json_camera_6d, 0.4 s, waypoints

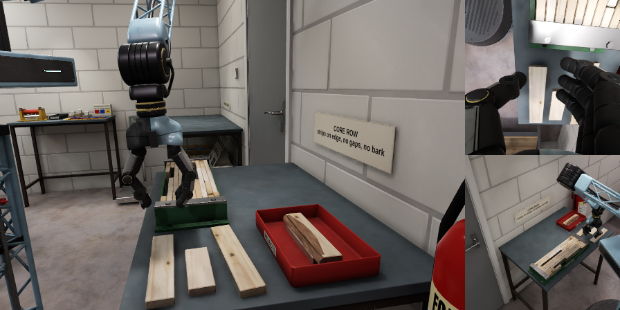R -152 89 668, 7 97 24, 98 -12 18, 51, tips 0 -38 176, 30 36 178, 0 36 178, -30 36 179. Camera 336, -3 -97 -22
{"arm": {"position": [-0.152, 0.089, 0.668], "rotation": [-0.200, -0.218, 0.955, 0.977, -0.117, 0.178], "gripper": 0.051, "thumb": [0.000, -0.038, 0.176], "index": [0.030, 0.036, 0.178], "middle": [0.000, 0.036, 0.178], "ring": [-0.030, 0.036, 0.179]}}

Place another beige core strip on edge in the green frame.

{"arm": {"position": [-0.143, 0.130, 0.581], "rotation": [-0.200, -0.210, 0.957, 0.976, -0.134, 0.175], "gripper": 0.051, "thumb": [0.000, -0.039, 0.176], "index": [0.030, 0.036, 0.178], "middle": [0.000, 0.036, 0.178], "ring": [-0.030, 0.036, 0.179]}}
